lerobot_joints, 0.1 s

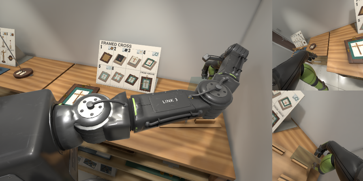R joints 100 99 -90 46 104 -66 -38, 275 -802 181, 1 0 -100, 95 -32 1, 22, tips 15 28 124, 24 65 126, 6 65 125, -10 40 66, -21 39 60. L joints 101 49 -70 120 75 -98 67, 446 170 313, 0 0 -100, -100 0 0, 96, tips 15 12 123, 21 -106 124, 4 -106 125, -13 -107 122, -28 -104 102. Torso joints 346. Base. Camera -202 -248 630, 72 -24 -65, -31 -95 0
{"right_j1.pos": 100.0, "right_j2.pos": 98.9, "right_j3.pos": -89.8, "right_j4.pos": 46.0, "right_j5.pos": 104.2, "right_j6.pos": -65.7, "right_j7.pos": -38.3, "right_grip.pos": 23, "right_thumb_x.pos": 15.0, "right_thumb_y.pos": 28.3, "right_thumb_z.pos": 124.3, "right_index_x.pos": 23.5, "right_index_y.pos": 65.4, "right_index_z.pos": 125.7, "right_middle_x.pos": 6.4, "right_middle_y.pos": 65.3, "right_middle_z.pos": 125.3, "right_ring_x.pos": -9.6, "right_ring_y.pos": 40.3, "right_ring_z.pos": 65.6, "right_little_x.pos": -21.4, "right_little_y.pos": 39.2, "right_little_z.pos": 59.7, "left_j1.pos": 100.7, "left_j2.pos": 49.2, "left_j3.pos": -70.2, "left_j4.pos": 119.9, "left_j5.pos": 75.1, "left_j6.pos": -97.8, "left_j7.pos": 66.9, "left_grip.pos": 100, "left_thumb_x.pos": 15.1, "left_thumb_y.pos": 12.0, "left_thumb_z.pos": 123.1, "left_index_x.pos": 21.1, "left_index_y.pos": -105.7, "left_index_z.pos": 124.2, "left_middle_x.pos": 4.0, "left_middle_y.pos": -106.2, "left_middle_z.pos": 125.3, "left_ring_x.pos": -12.5, "left_ring_y.pos": -106.9, "left_ring_z.pos": 121.5, "left_little_x.pos": -28.1, "left_little_y.pos": -104.4, "left_little_z.pos": 102.2, "t1.pos": 345.6, "forward.pos": 0.0, "left.pos": 0.0, "turn_left.pos": 0.0}

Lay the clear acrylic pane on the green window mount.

{"right_j1.pos": 100.0, "right_j2.pos": 98.9, "right_j3.pos": -89.8, "right_j4.pos": 46.0, "right_j5.pos": 104.2, "right_j6.pos": -65.7, "right_j7.pos": -38.2, "right_grip.pos": 12, "right_thumb_x.pos": 15.0, "right_thumb_y.pos": 33.3, "right_thumb_z.pos": 124.3, "right_index_x.pos": 23.6, "right_index_y.pos": 59.4, "right_index_z.pos": 125.7, "right_middle_x.pos": 6.4, "right_middle_y.pos": 60.3, "right_middle_z.pos": 125.3, "right_ring_x.pos": -9.7, "right_ring_y.pos": 40.3, "right_ring_z.pos": 64.9, "right_little_x.pos": -21.0, "right_little_y.pos": 38.9, "right_little_z.pos": 58.9, "left_j1.pos": 100.7, "left_j2.pos": 49.2, "left_j3.pos": -70.2, "left_j4.pos": 119.9, "left_j5.pos": 75.1, "left_j6.pos": -97.8, "left_j7.pos": 66.9, "left_grip.pos": 100, "left_thumb_x.pos": 15.1, "left_thumb_y.pos": 12.0, "left_thumb_z.pos": 123.1, "left_index_x.pos": 21.1, "left_index_y.pos": -105.7, "left_index_z.pos": 124.2, "left_middle_x.pos": 4.0, "left_middle_y.pos": -106.2, "left_middle_z.pos": 125.3, "left_ring_x.pos": -12.5, "left_ring_y.pos": -106.9, "left_ring_z.pos": 121.5, "left_little_x.pos": -28.1, "left_little_y.pos": -104.4, "left_little_z.pos": 102.2, "t1.pos": 345.6, "forward.pos": -0.2, "left.pos": 0.0, "turn_left.pos": 0.0}
